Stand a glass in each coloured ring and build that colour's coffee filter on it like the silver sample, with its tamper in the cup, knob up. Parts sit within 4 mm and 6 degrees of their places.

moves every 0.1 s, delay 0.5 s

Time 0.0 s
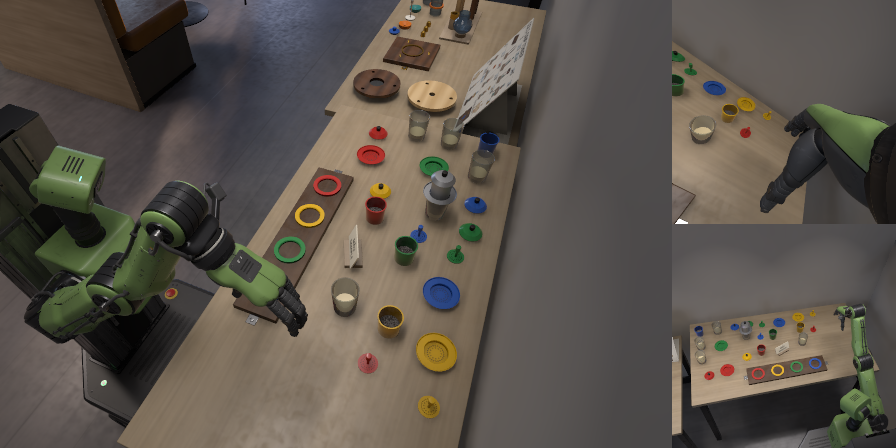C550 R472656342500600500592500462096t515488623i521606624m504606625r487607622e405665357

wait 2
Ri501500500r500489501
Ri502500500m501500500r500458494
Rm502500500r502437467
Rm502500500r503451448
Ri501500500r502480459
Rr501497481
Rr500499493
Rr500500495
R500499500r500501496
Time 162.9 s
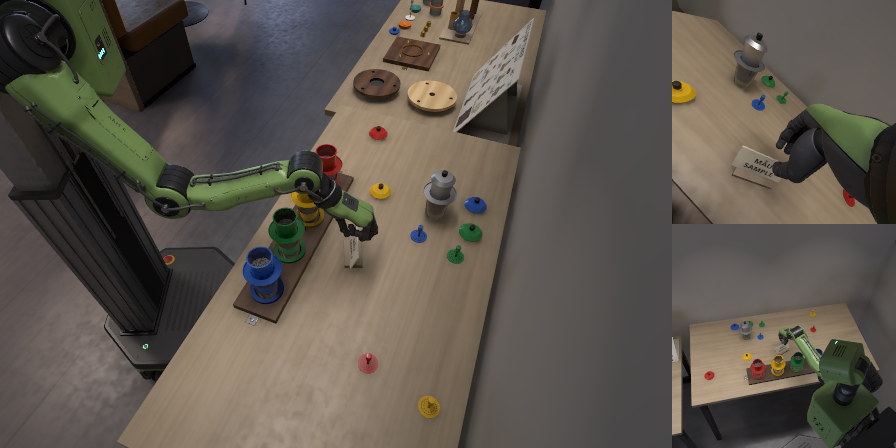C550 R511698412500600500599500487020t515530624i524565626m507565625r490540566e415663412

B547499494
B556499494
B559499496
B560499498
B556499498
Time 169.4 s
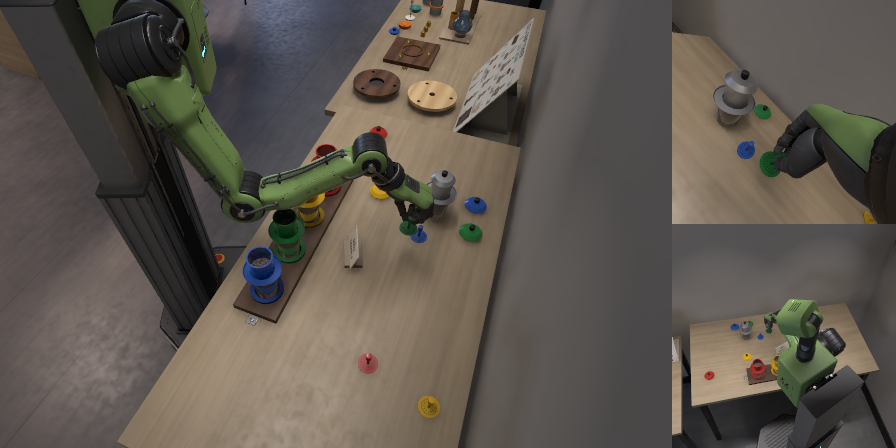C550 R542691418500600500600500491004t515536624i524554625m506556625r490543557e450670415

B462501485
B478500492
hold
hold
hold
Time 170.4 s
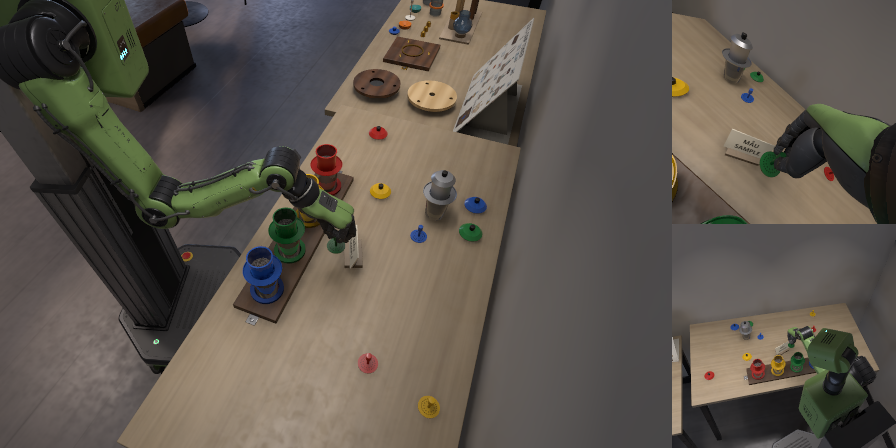C550 R500691405500600500598500481004t515536624i524554625m506556625r490543557e409670411

hold
hold
R494491502
R489482504
R482472506500499500500
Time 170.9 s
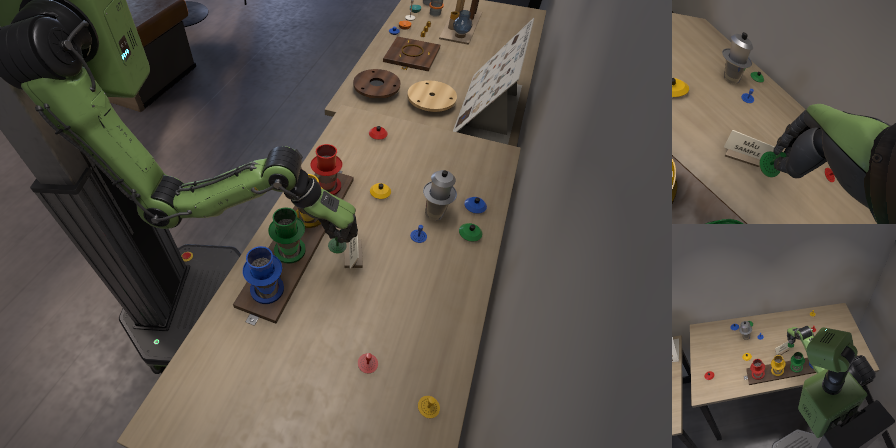C550 R501691405500600500598500481004t515536624i524554625m506556625r490543557e409670411

R476465508
R470464510500498500500
R465468512500497500500
R460480513500496501500
R458490514500496501500
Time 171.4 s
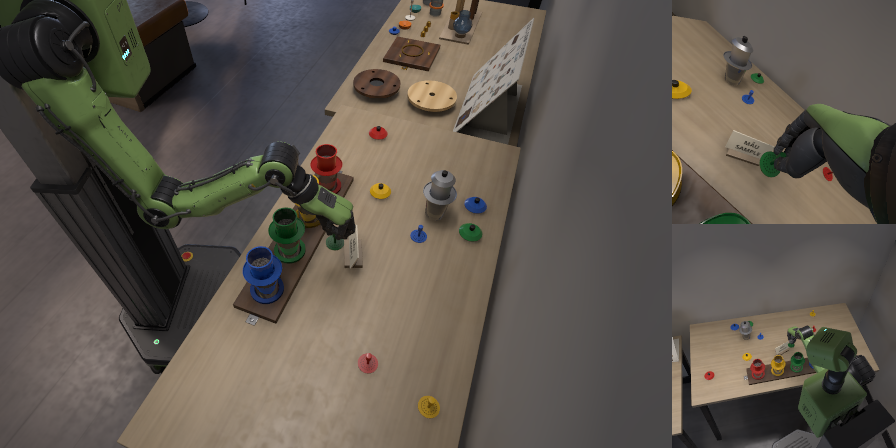C550 R498688406500600500598500481004t515536624i524554625m506556625r490543557e408670411

R465497512500497501500
R475500508500497501500
R488501505
hold
R500500501
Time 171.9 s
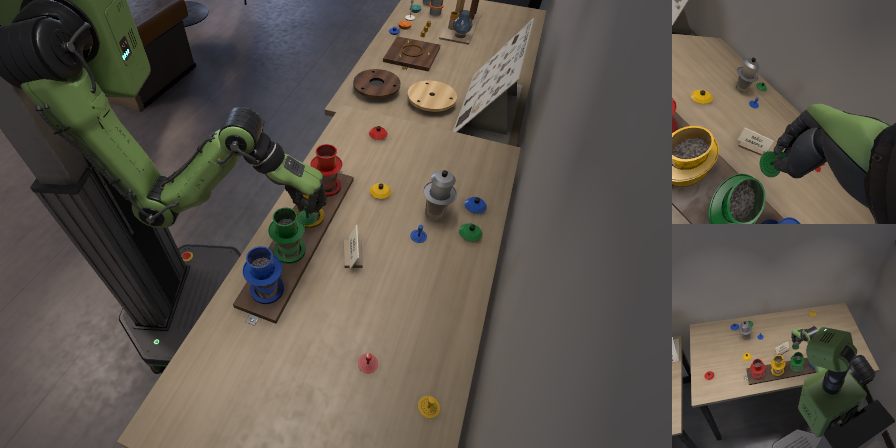C550 R482671411501600500599499485004t515536624i524554625m506556625r490543557e404672413

hold
R500501500
R501508500
R502517500
R501523500
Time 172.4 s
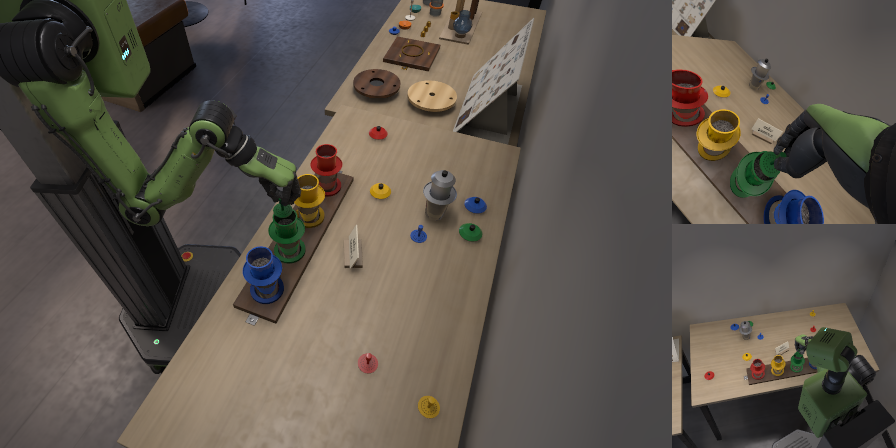C550 R470671415500600500599500489004t515536624i524554625m506556625r490543557e396674416

R500525500
R499521500
R499515500t500506499i499496499r500500499
R500508500t500502500i500499500m500499500r500500499
R501503500t500499500i500501500m500501500r500500501
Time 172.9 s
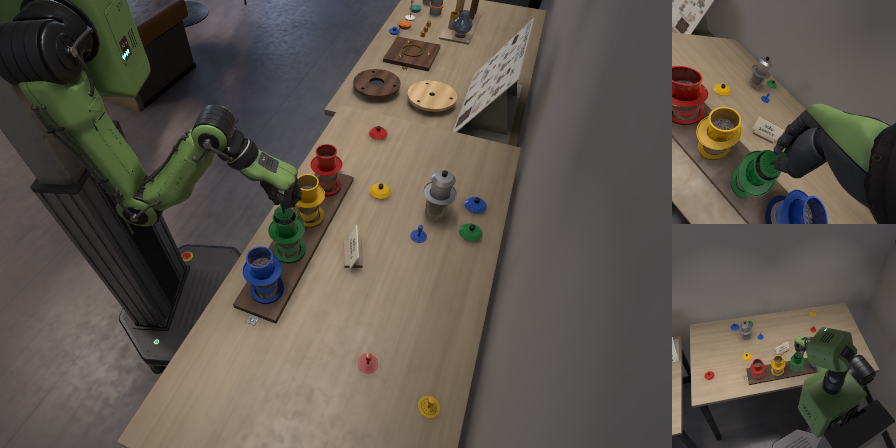C550 R471674415500600500599500489004t515536624i524554625m506556625r490543557e393675416

R500501500t500498500i500502500m500502500r500500501
Rt500497500i500503500m500503500
Ri500503500m500503500
Ri500505500r500499501
R500498501t500500499r500498504
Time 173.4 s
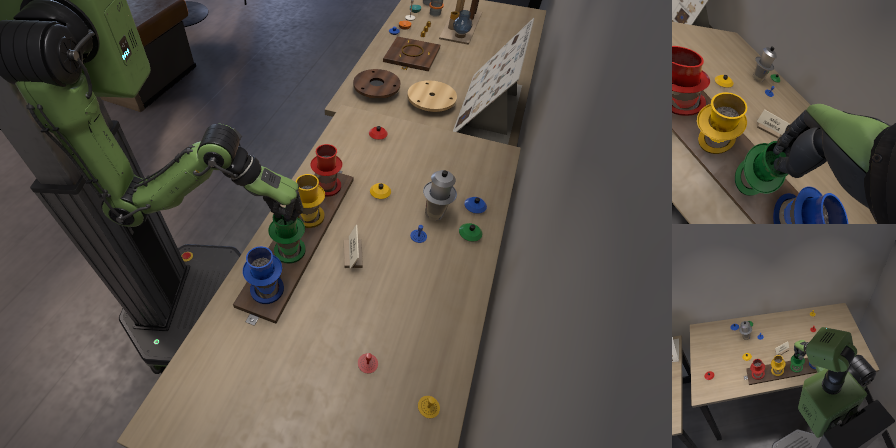C550 R471684415500600500599500489005t515535625i524554626m506556625r490543557e386676417

R500490500t500501500m500501500r500498506
R501482499t500498500i500504500m500503500r500499506
R504481495500503500500t500497500m500504500
R508485489500506500500t500497500r500500502
R513495480500510500500
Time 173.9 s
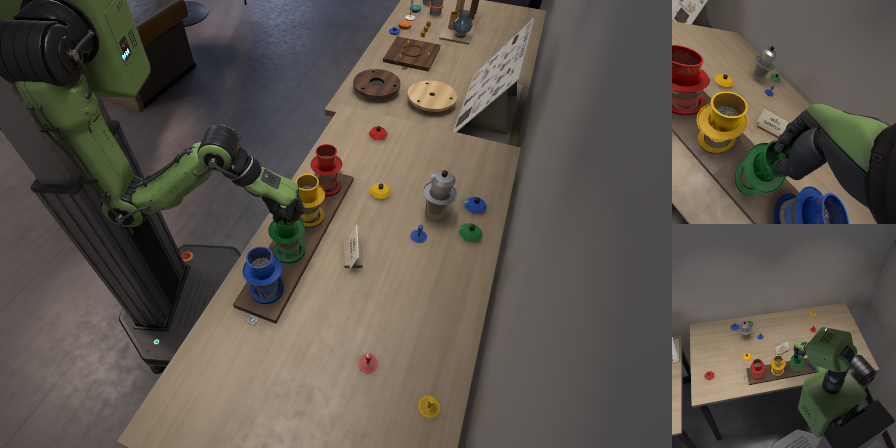C550 R471684415500600500599500489012t515532625i524558626m506560625r490542558e386676417

R518505472500513500500r500500501
R520510469500513500500
R520512468500512500500
R521514465500513500500
R523516462500514499500
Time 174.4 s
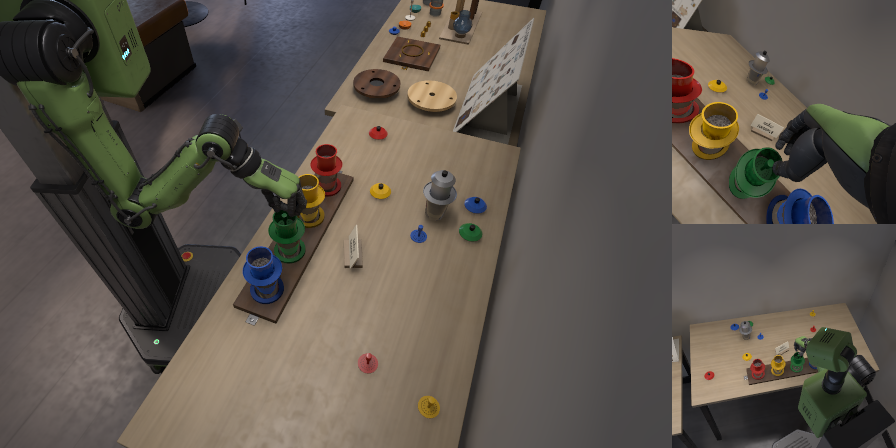C550 R472677412500600500599500485019t515530624i524564626m506564625r490540565e392675414

R525517459500513499500
R525517458499512500500
R525516459500512500500
R525516460500511499500
R525517459499509499500
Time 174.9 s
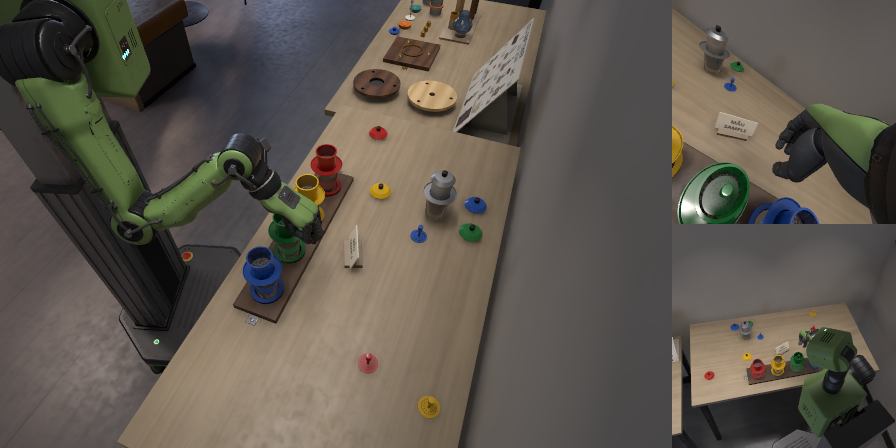C550 R483682396499600500593501462020t515529624i524564626m506564625r490540566e398672401

R525517459499508500500
R525517459500507500500
R525516459499506499500
R524516460499505499500
R522515463500504499500
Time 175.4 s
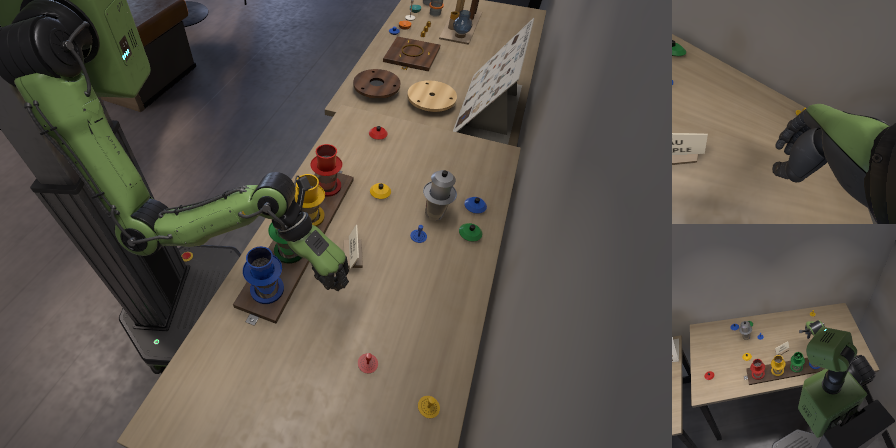C550 R497691375500600501581501442020t515529624i524564626m506564625r490540566e407666390

R517512471
R511507481
R505503490
hold
R500499500500500500500
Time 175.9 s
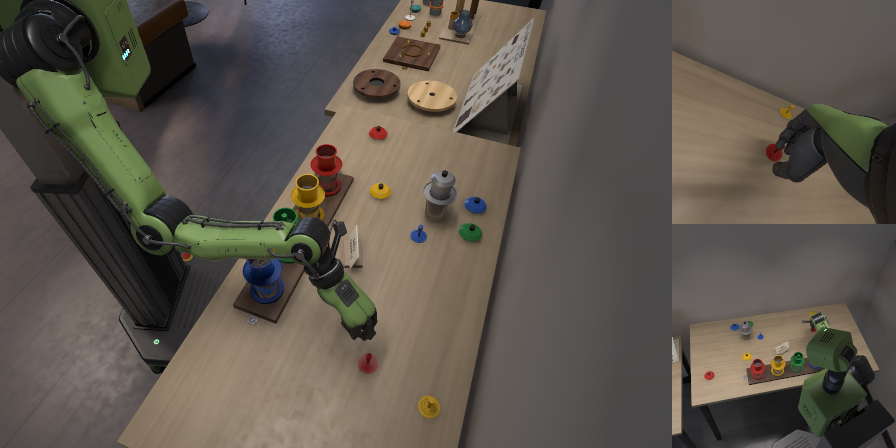C550 R511700353500600500573500432020t515529624i524564626m506564625r490540566e420657385

hold
R500500500
R500501500
R500506500500499500500
R500512501
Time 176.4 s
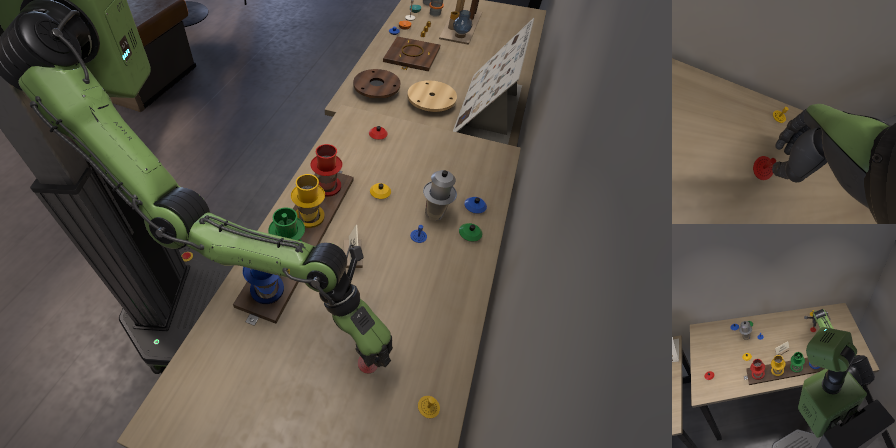C550 R516704344500600500572500430020t515529624i524564626m506564625r490540566e428650383

R500515501500498500500
R500514500t500505500i499495500m500496500
R499510500i499494500m500495500
R499507500500499500500t500505500i500493500m500495500
Rt500505500i500493500m500495500
